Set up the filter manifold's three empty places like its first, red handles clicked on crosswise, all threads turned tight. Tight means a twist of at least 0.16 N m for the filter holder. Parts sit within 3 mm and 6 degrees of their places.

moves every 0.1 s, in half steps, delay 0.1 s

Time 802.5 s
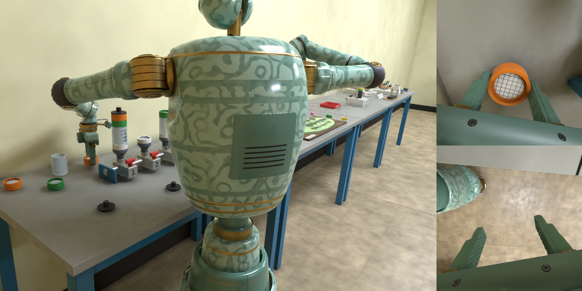C518 R581561597500600500532500595073e640527560 L379622579500600501557500418055e388545510

L561400567498486501500
L567404565500486500500
L571406560500486500500
L575406555500488500500
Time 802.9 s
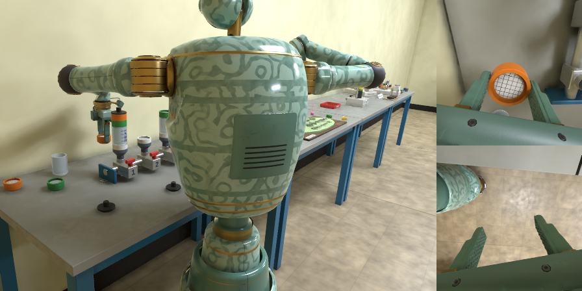C518 R581561597500600500532500595073e640527560 L392602592500600500565500424055e392536520

L580406552500486500500
L586408547502486499500
L591412539500486500500
L594414534499486498500
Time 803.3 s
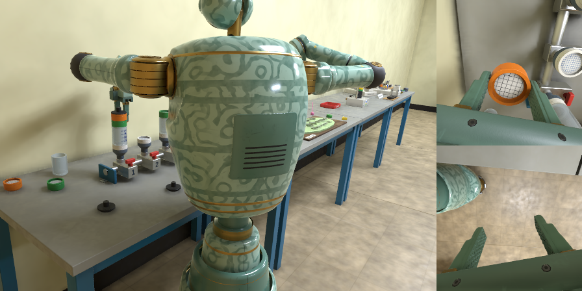C518 R581561597500600500532500595073e640527560 L408585601500600501572501430055e399527530

L600420528499486498500
L607428521500488500500
L613458512500486500500
L616490505500486500500
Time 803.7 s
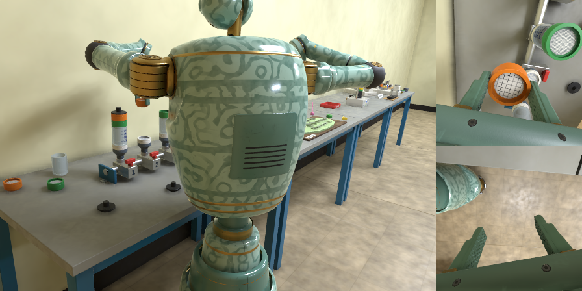C518 R581561597500600500532500595073e640527560 L432569606499600500579501439055e409519538

L593518501500488500500
L562530498502492499500
L529524497
hold
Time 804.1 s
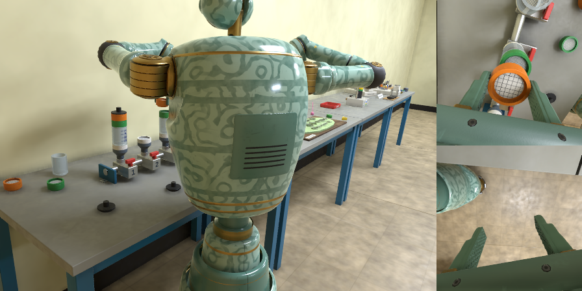C518 R581561597500600500532500595073e640527560 L446573607499600500583501444055e413522542

hold
hold
L500500500
L501504502
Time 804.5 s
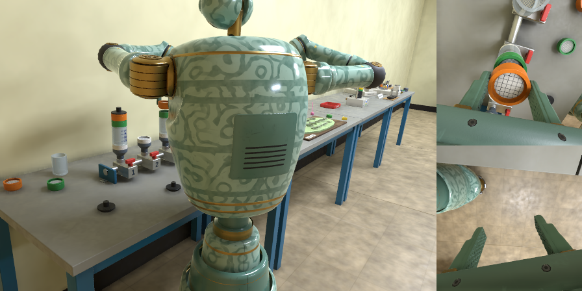C518 R581561597500600500532500595073e640527560 L447574607500600501583500444055e413522542

L504506502
L504508502
L504510502
L502510503
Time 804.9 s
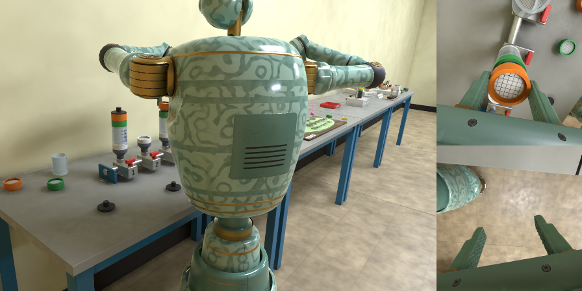C518 R581561597500600500532500595073e640527560 L447576607500600501583500444055e414523543

L501510502
L502510499
L500510497
L500506500
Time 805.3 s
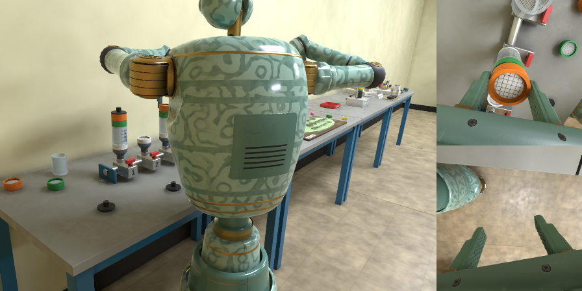C518 R581561597500600500532500595073e640527560 L448578607500600501583500444055e414525543

L500506500
L500508500
L500498500
hold
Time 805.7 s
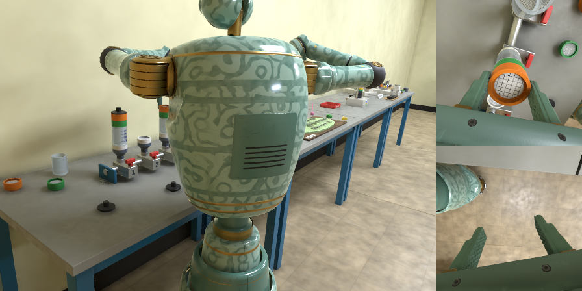C518 R581561597500600500532500595073e640527560 L447579608500600501583500444055e414525543

hold
L500500497
hold
hold
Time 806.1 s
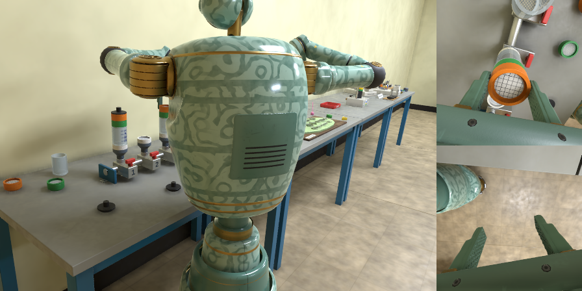C518 R581561597500600500532500595073e640527560 L448579608500600501583500444055e414525543

L500498500500500500515
hold
hold
hold
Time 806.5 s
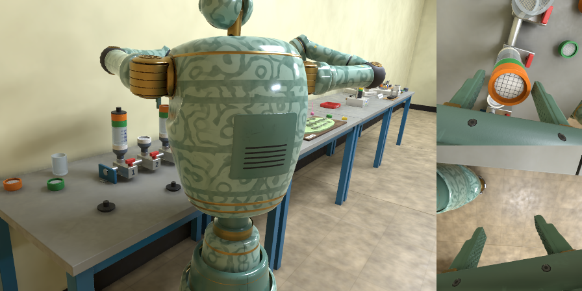C518 R581561597500600500532500595073e640527560 L447579608500600501583501444070e414525543

L499500498
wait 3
L496466498
L486434498
L455428492500498500500
L422446486
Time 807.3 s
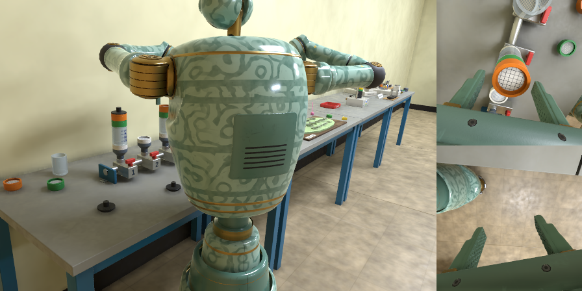C518 R581561597500600500532500595073e640527560 L445570607500600501583501444070e413519541

L394470481
L381490476500498500503
L379512467
L383530462
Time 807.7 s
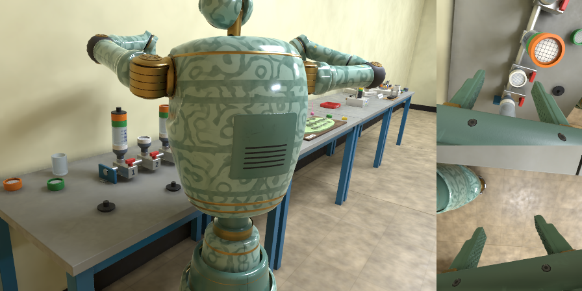C518 R581561597500600500532500595073e640527560 L423565603500600501584500445073e402517532

L387542457498498501500
L389546453
L393550448
L398552444
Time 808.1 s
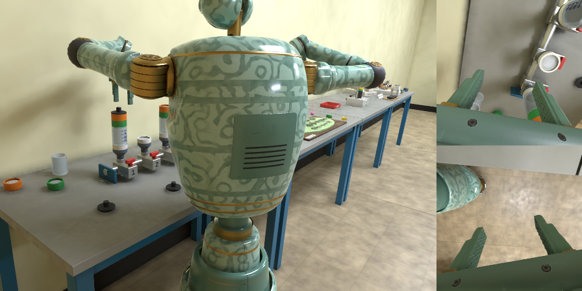C518 R581561597500600500532500595073e640527560 L400574594500600500584500446073e392521520

L402556439500498500500
L407558436
L410560431
L414562429501498502500
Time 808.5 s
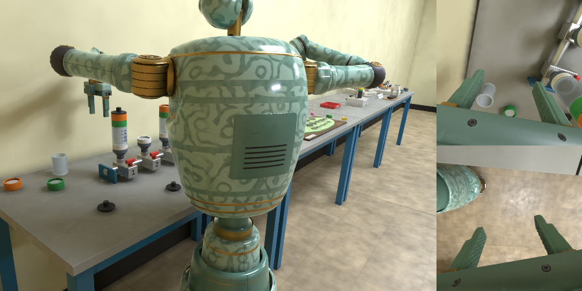C518 R581561597500600500532500595073e640527560 L379586581501600500585500447073e386527508

L418564428
L421566426498498501500
L427568424498498501500
L435570428500498500500
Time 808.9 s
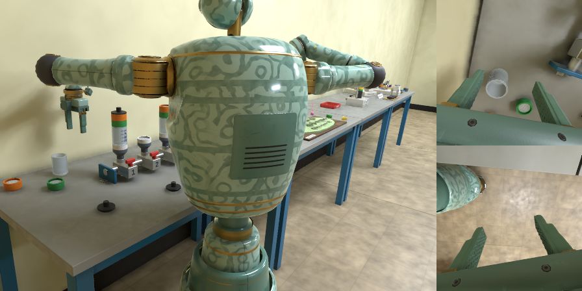C518 R581561597500600500532500595073e640527560 L362600566500600500585500448073e382533497

L452564446
L470552465
L487530482
hold
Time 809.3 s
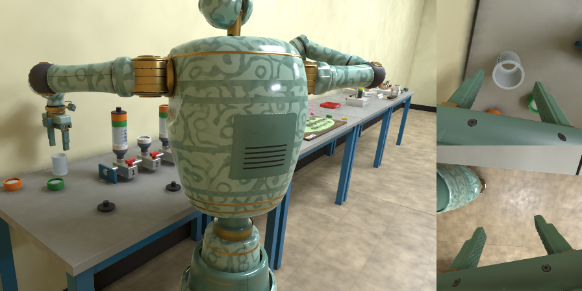C518 R581561597500600500532500595073e640527560 L353613556500600500586500448073e381538492

hold
hold
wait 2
L501498502
hold
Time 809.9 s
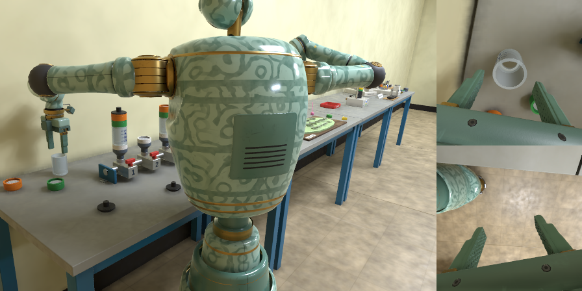C518 R581561597500600500532500595073e640527560 L353613556500600500586500448073e381538492

hold
hold
L502520499
L503540500
L503548500
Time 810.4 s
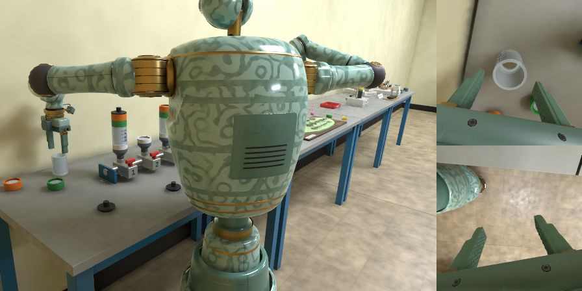C518 R581561597500600500532500595073e640527560 L354617556500600500586500448073e382540494

L501540502
L500528500
L500516500
hold
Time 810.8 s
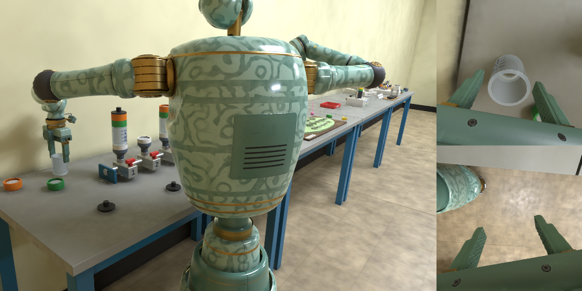C518 R581561597500600500532500595073e640527560 L354623556500600500586500448073e383543495

hold
L502498499500500500479
hold
hold
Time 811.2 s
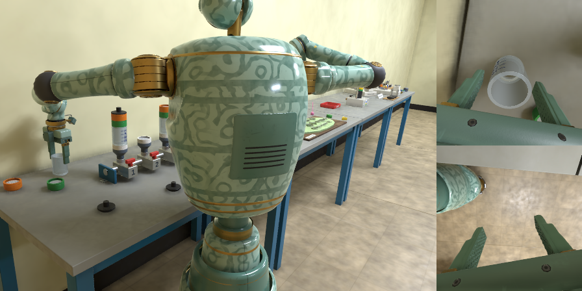C518 R581561597500600500532500595073e640527560 L354624556500600500586500448055e383543495

hold
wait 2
L510464510
L524428524
L546408546
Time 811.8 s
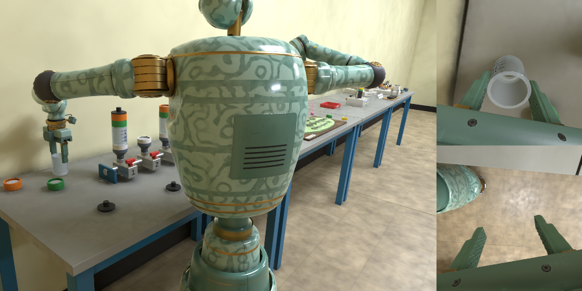C518 R581561597500600500532500595073e640527560 L355619558500600500586500448055e382540495

L566408559
L580412566
L586416564
L592418555
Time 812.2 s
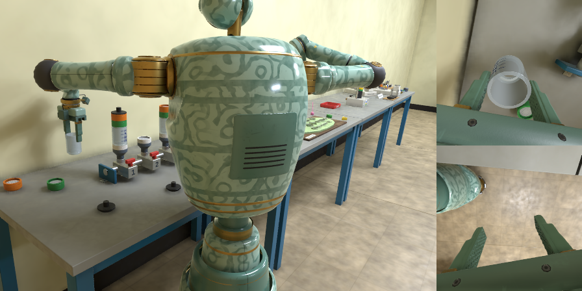C518 R581561597500600500532500595073e640527560 L371598571500600500586500448055e383532501

L598420549
L606428543
L611440537
L622458527500498500500
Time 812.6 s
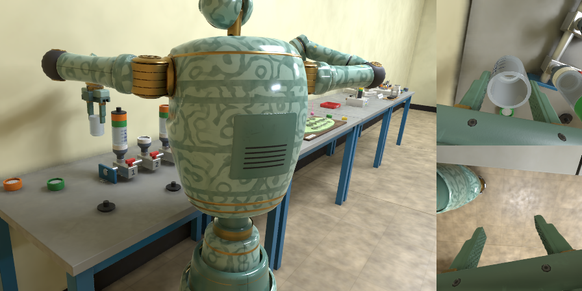C518 R581561597500600500532500595073e640527560 L390585580500600500586500448055e386526509

L631478516
L632498503
L623514495
L596528491
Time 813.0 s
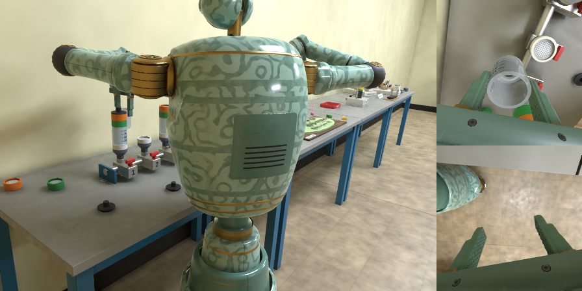C518 R581561597500600500532500595073e640527560 L420582582499600500586501449055e390526517

L565536491
L531524493
L509510496
hold
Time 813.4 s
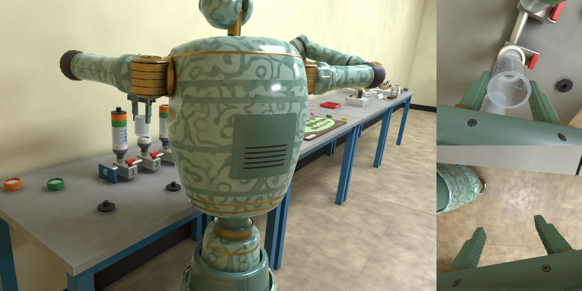C518 R581561597500600500532500595073e640527560 L428587581500600500586500449055e391529519

hold
hold
hold
L499498498
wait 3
L500500500
L502504503
L505506507
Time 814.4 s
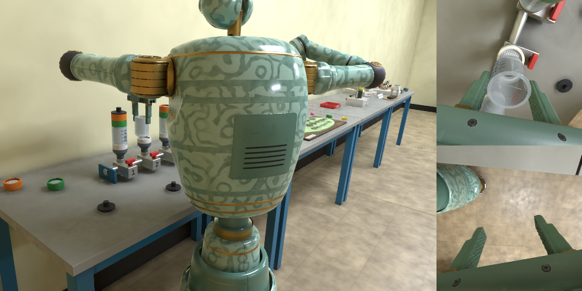C518 R581561597500600500532500595073e640527560 L428587581500600500586500449055e391529520

L506506508
L506504508
L506504508
L505506507
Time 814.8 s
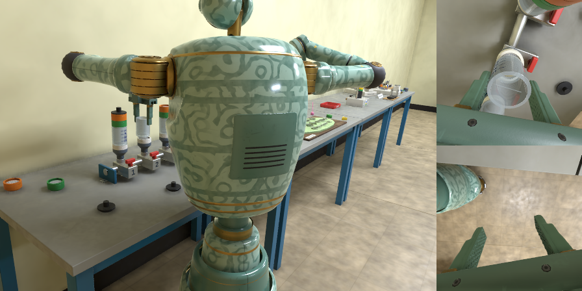C518 R581561597500600500532500595073e640527560 L429589583500600500586500449055e393530522

L502508503
L500510500
L500508500
L502508499
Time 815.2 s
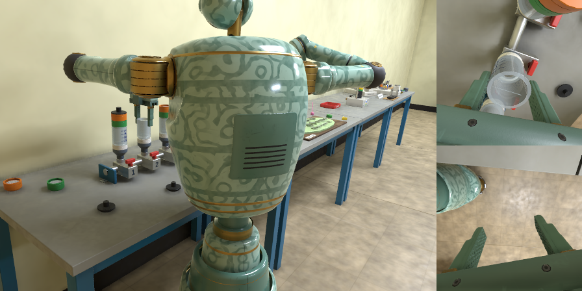C518 R581561597500600500532500595073e640527560 L429590584500600500586500449055e393531522

L500498500
hold
hold
hold
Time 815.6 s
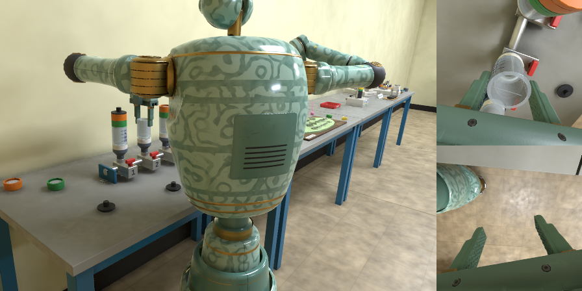C518 R581561597500600500532500595073e640527560 L429590584500600500586500449055e393531522

hold
hold
L500500497
L500502497
L502504499
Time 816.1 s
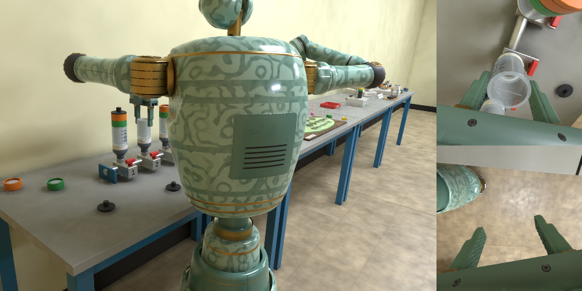C518 R581561597500600500532500595073e640527560 L429590584500600500586500449055e393531522

hold
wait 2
L499504498
L500504500
L501502502
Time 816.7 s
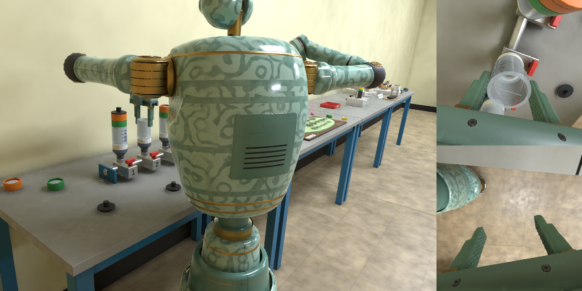C518 R581561597500600500532500595073e640527560 L430590584500600500586500449055e393531522

L503502500
L502504496
hold
L499502496
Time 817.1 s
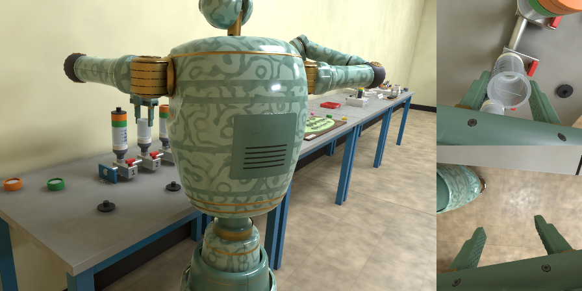C518 R581561597500600500532500595073e640527560 L430590584499600501586501449055e393531522

L498502497
hold
L497500500
L500502500
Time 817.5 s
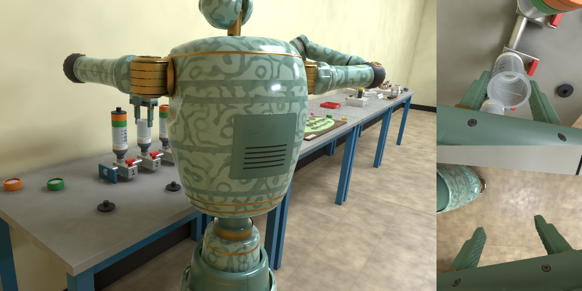C518 R581561597500600500532500595073e640527560 L429591584500600500586500449055e393531522

hold
L502504499
hold
L500504500
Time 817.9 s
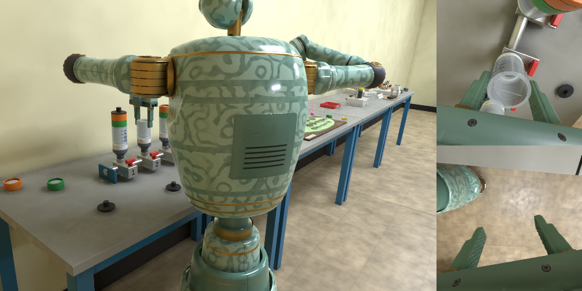C518 R581561597500600500532500595073e640527560 L429592584500600500586500449055e393531522

L500504500
hold
L499506498
L499506498499500498500
hold
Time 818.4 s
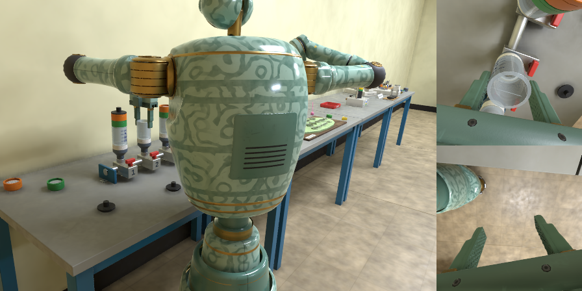C518 R581561597500600500532500595073e640527560 L429592584500600500586500449055e393532522

L502504499
hold
hold
L500500500500500500500
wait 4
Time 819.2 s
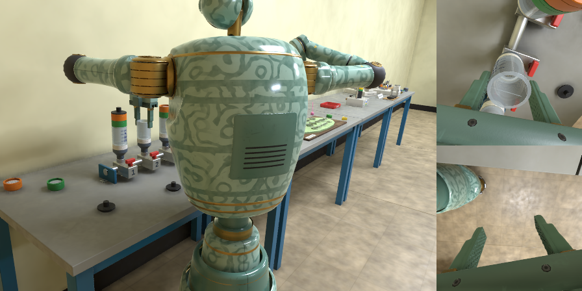C518 R581561597500600500532500595073e640527560 L429592584500600500586500449055e393532522

L499500498500500500515
hold
hold
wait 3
L497462500
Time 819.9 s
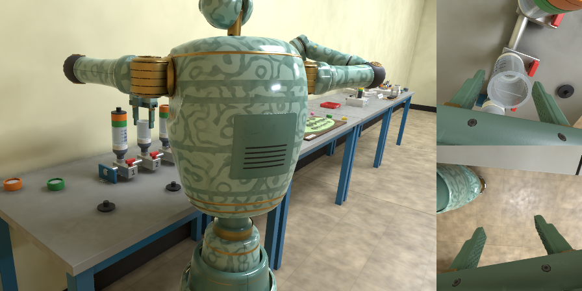C518 R581561597500600500532500595073e640527560 L429592584500600500586500449070e393532522

L486428500
L452424502
L418446501500498500500
L387472498
